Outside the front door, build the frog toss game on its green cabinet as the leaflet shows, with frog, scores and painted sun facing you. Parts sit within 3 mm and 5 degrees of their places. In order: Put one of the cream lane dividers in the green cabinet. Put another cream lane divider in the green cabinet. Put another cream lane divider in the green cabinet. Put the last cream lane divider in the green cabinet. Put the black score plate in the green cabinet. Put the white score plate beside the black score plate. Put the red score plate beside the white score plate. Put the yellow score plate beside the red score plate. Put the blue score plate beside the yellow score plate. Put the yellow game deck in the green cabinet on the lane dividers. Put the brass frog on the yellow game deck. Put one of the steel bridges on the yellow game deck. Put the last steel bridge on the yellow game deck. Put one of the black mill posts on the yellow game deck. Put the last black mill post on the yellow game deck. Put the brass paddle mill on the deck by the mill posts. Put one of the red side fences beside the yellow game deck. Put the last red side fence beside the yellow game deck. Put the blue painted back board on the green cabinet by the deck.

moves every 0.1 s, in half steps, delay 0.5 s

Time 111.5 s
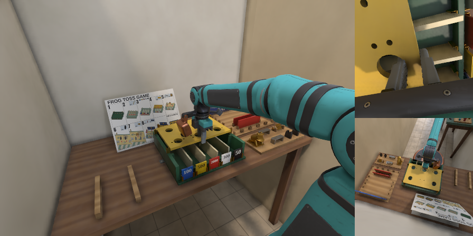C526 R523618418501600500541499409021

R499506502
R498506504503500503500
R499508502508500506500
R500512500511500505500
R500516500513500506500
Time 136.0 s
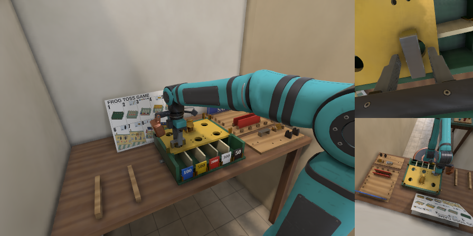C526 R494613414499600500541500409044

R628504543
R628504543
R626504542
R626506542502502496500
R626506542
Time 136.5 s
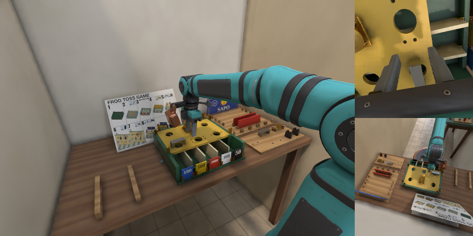C526 R513607421498600500542500409044

R628504543
R628504542
R628504542
R626506541
R625506543
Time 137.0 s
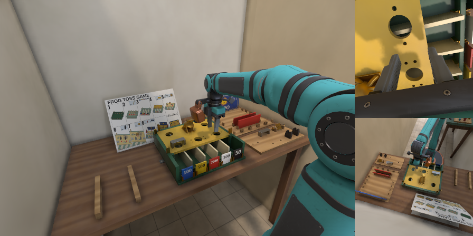C526 R541608431498600500541500409044

R625504543
R625506543
R626504541
R626506541
R626506541
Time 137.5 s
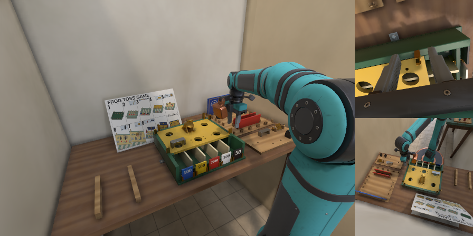C526 R570609441499600500541500409044

R625512543
R620522541
R599542533
R571562523
R541566512
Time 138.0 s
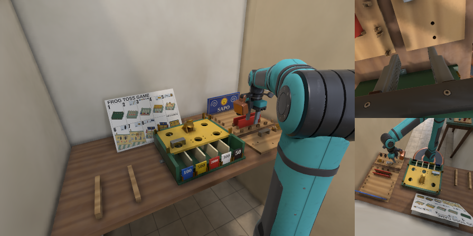C526 R598611450499600500541501409044

R518560504
R504536500
R501516498
hold
hold
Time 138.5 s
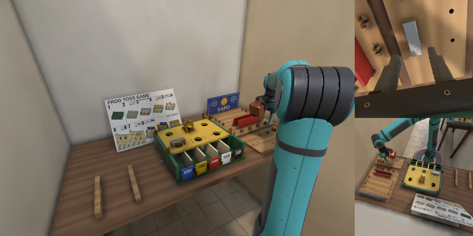C526 R620619458499600500541500409044

hold
hold
hold
hold
R497496497
hold
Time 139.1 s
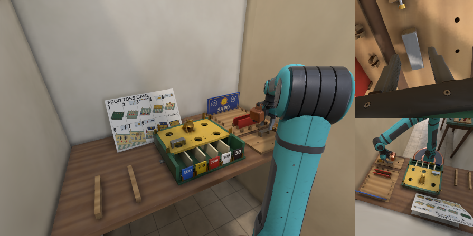C526 R622626459500600500541500409044

hold
hold
R495514498
R492532499502500501500
R493542497
R496540498
R499524497
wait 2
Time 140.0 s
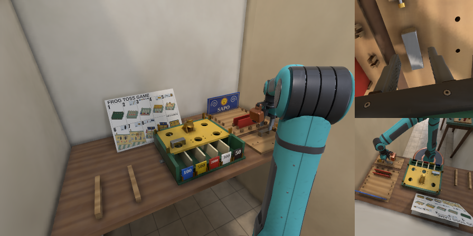C526 R621627458500600500541500409044

R499498497501500498460
R499498497500500500460
R499498497500500500466
hold
hold
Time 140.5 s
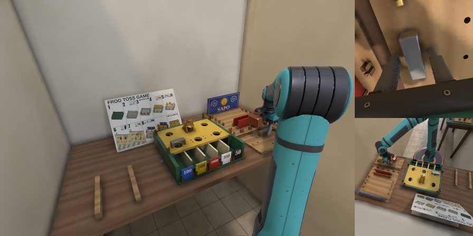C526 R620634459499600501541501409044

hold
R499476497
R499452497
R493426497
R484416493
R469414491
R456418485
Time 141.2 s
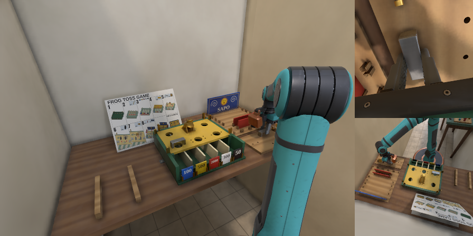C526 R620634458500600501541501409023

R432426481
R411434473
R394448468
R385460464
R380470464
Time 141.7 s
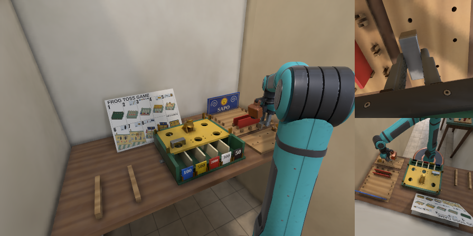C526 R617618457500600501541501409023

R378472463
R380472464
R380472464
R378472463499498502500
R378474463
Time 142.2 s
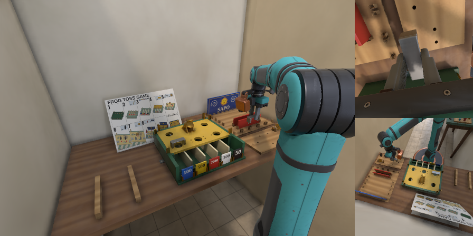C526 R596606452500600501541501409023

R378480463
R383490467499500502500
R401518470
R425544477
R456558485
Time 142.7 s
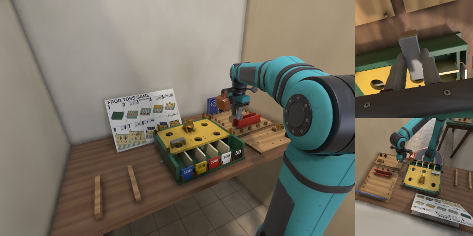C526 R569601444500600501541500409023

R479554493
R495534498
hold
hold
R499498497
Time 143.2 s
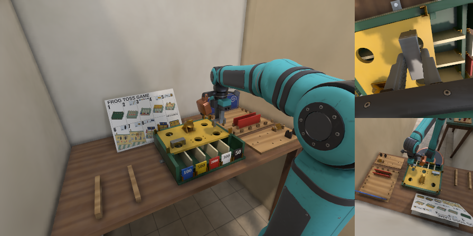C526 R547604438500600500541500409023

hold
hold
R501506498
R501512498501500498500
R501518498
R499516497
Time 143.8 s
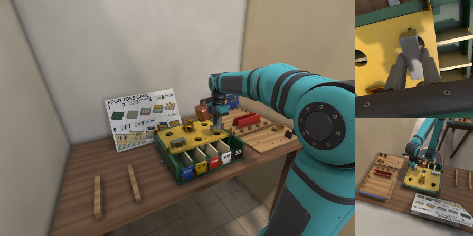C526 R545610437500600500541500409023

R501512498
R500508500
R500508500
R499508497502500501521
hold
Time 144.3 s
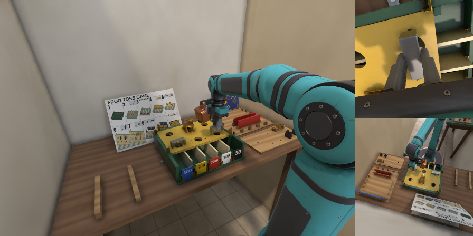C526 R545612437500600500541500409023

hold
R501500498
hold
hold
hold
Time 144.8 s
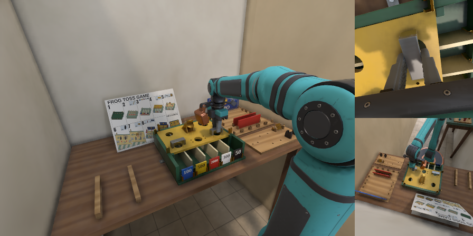C526 R545615437500600500541500409029

R501476498
R505454498500500500508
R528438502
R555442505
R586468508
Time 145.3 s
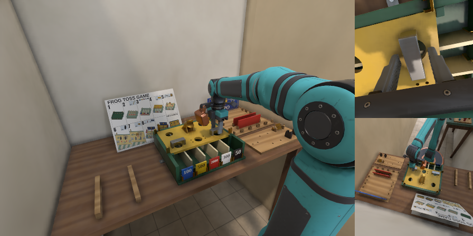C526 R545615437500600501541501409044

R608496510
R619516510
R620522511
R623522510
R623522510
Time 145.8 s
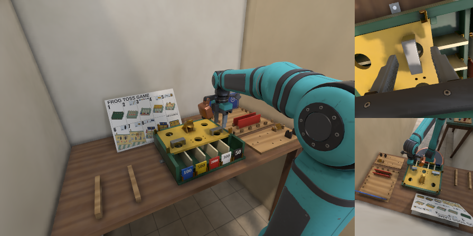C526 R551606438500600501541501409052

R623522510
R623522510499502497500
R623522510
R622522511
R622522511
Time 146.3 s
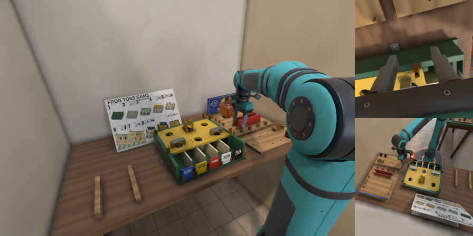C526 R577609441499600501541501409052

R622520511
R622522511
R622522511
R621522513
R618522511
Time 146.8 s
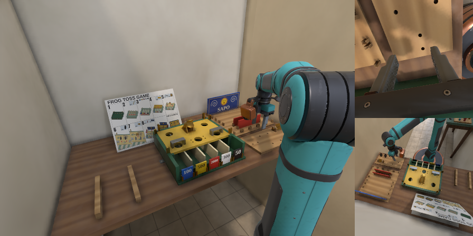C526 R605614444499600500541501409052

R610518509
R595516507
R570510505
R545506503
R522502501
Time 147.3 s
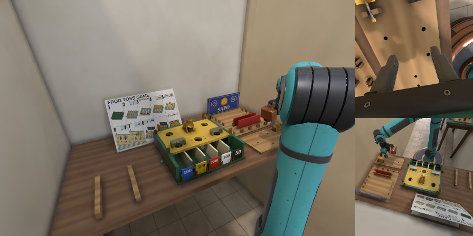C526 R632620447499600500541501409052

hold
hold
R501498498500500500500
hold
R499500497
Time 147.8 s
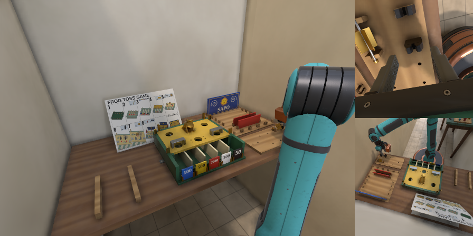C526 R650623448500600500541500409052

R495512498
R493526497500498500500
R495540498
R496544498
R499544497
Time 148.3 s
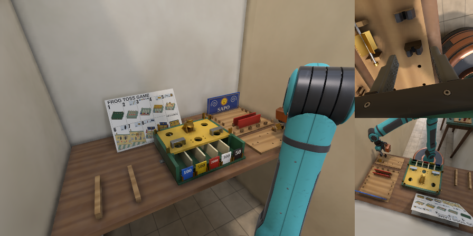C526 R651623448500600500541500409052

R499536497
R499522497
hold
hold
R499498497502500501460
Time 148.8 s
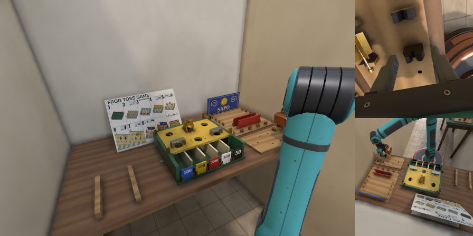C526 R650631448500600500542500409052

R499498497502500501460
R501498498500500500460
R501496498500500500466
hold
hold
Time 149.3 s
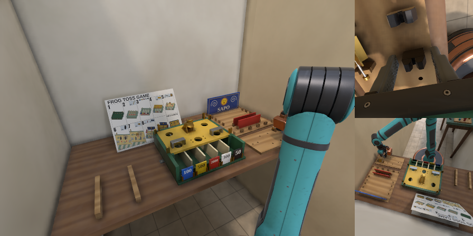C526 R650635448500600500542500409052

R497474497
R495450498
R480426495
R462422491
R431428488
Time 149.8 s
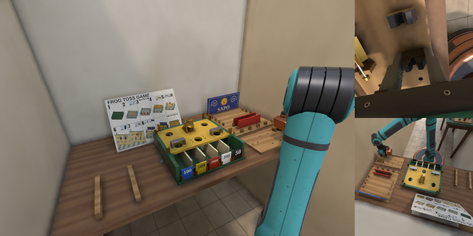C526 R650635448499600500542501409033

R403442482
R382458479
R376464479500500500500
R373468480
R373468480
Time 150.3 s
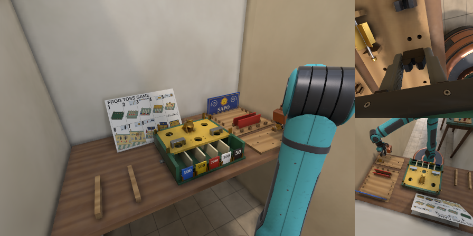C526 R645623448500600500541501409033

R372470477
R372470477
R372470477
R372470477
R374470478
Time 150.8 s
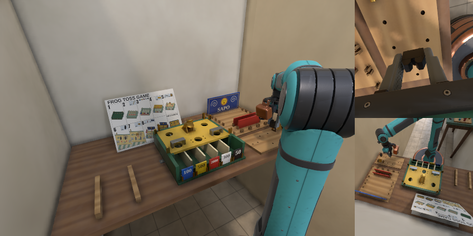C526 R619614444501600500541500409033

R373468480
R371468479
R371468479
R372470477
R374470478
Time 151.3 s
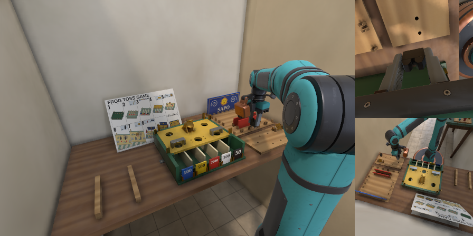C526 R591608439501600500541500409033

R374470478
R373472480
R373484480
R379502480
R404532485
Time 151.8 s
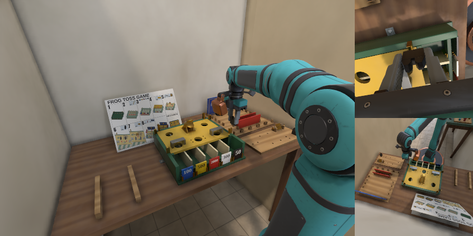C526 R562602435501600500541500409033

R432558489
R464566492
R483560494499500502500
R495536498
hold
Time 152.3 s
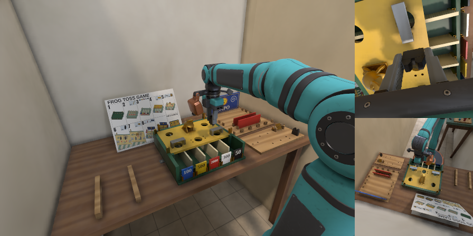C526 R535599430501600501541500409033

hold
hold
hold
hold
R501498498
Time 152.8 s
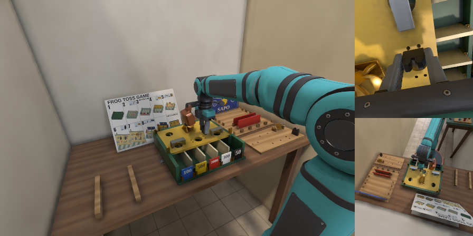C526 R528611429500600500541500409033

R503498499
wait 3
R499504497
R499512497
R499516497503500499500
R499516497
R499512497
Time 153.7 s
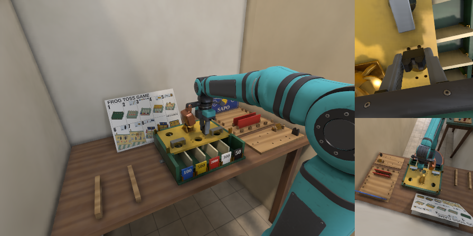C526 R528611430500600500541500409033

R501510498
R501508498
R501508498500500500519
hold
hold
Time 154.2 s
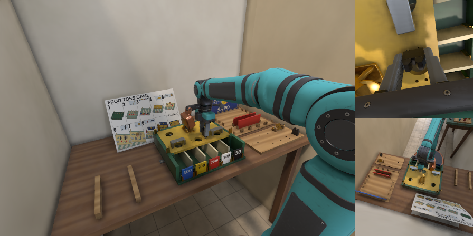C526 R528614429500600501541501409033

hold
hold
hold
R501476498
R503452499
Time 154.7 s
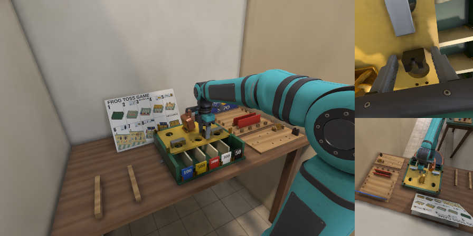C526 R528616429500600501541501409052

R513426501
R527418503
R562442508502500496500
R596474515501500494500
R618504521501500492500
R626516522503500493500
R626520522504500491500
R627518521504500491500
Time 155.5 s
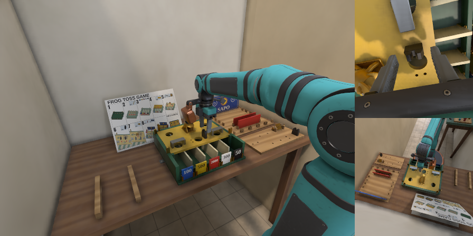C526 R530606430500600501541501409052

R627520521502500490500
R627520521504500491500
R627520521504500491500
R627520521504500491500
R627520521502500490500
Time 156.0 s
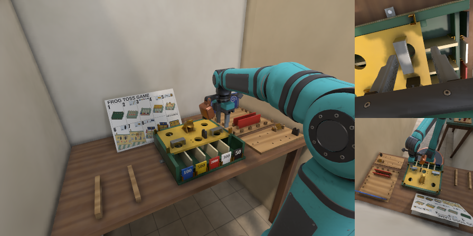C526 R554605434504600503542501409052

R626520523502502490500
R624520522504502491500
R626520522504500491500
R627520520504500491500
R627520520504500491500
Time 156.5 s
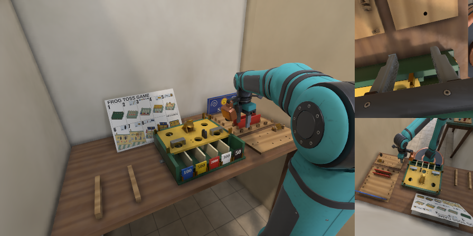C526 R582609439510599505542501409052

R625520520504500491500
R624518521502500490500
R626518522502500490500
R626518522504500491500
R625520520504502491500
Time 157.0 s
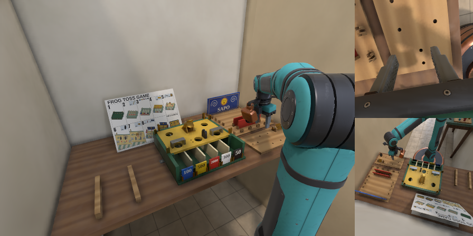C526 R610614445515599507541500409052

R622518521504502491500
R611516517503500493500
R594514516503500493500
R566510510
R541504505
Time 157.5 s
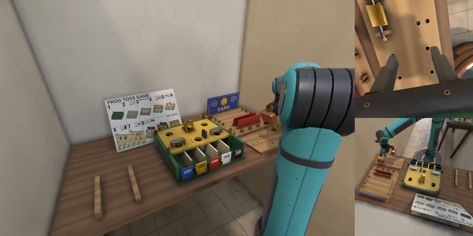C526 R639619450521597510541500409052

R519502502
R509500500
R501498498501500498500
hold
hold
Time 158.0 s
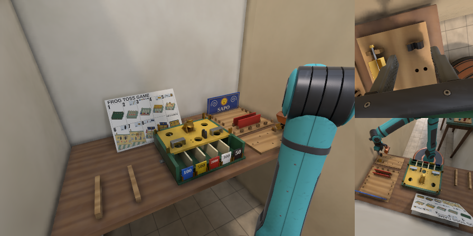C526 R662622454525596512541500409052

hold
hold
hold
hold
hold
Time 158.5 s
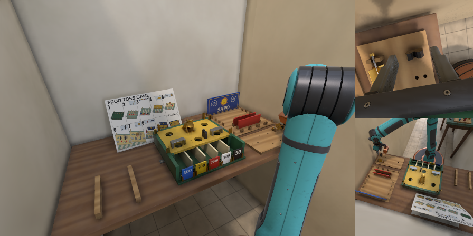C526 R664623455527596512541500409052

R495512498499500502500
R492528499498498504500
R494544499
R496546498
R499544497
R499538497
R499524497
hold
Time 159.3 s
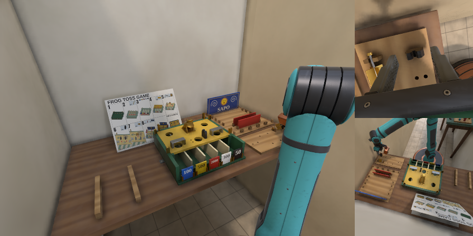C526 R663626455525596511541500409052

hold
R499496497500500500460
R499496497500500500460
R499496497500500500460
R499498497500500500490
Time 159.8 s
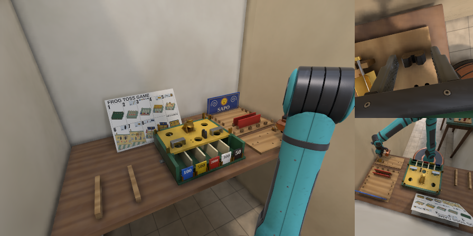C526 R663635455525596511542500409052

R499498497500500500490
R499498497500500500490
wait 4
R499474497
R497450497
R486426496
R471418491
R445422486
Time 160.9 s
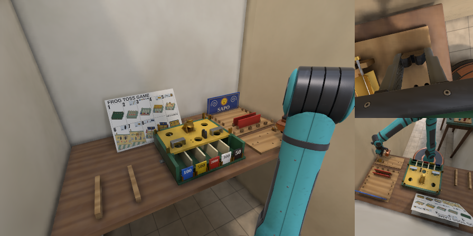C526 R663635455525596511542500409033

R417432480
R394450476
R380464474
R376474472
R375476471
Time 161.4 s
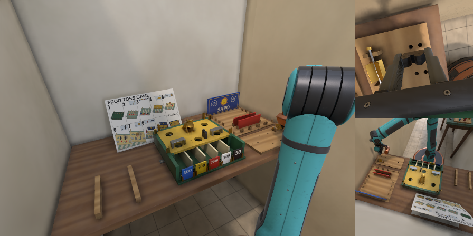C526 R660623454525596511542500409033

R374478469
R373478470
R373478470
R375478471
R373478470
